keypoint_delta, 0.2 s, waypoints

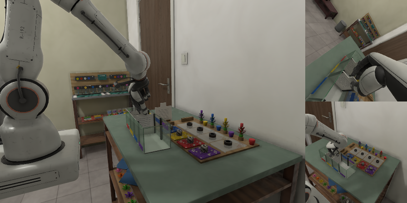R -58 215 861, 29 94 17, -40 -5 92, 14, tips 21 49 176, 34 84 178, 9 84 178, -14 57 93, -30 55 85. Base. Camera 353, -1 19 98, 100 4 0

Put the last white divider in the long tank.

R510473514503500495499499503t500500500i500499500m500499500r500500500l500500500 B500500500
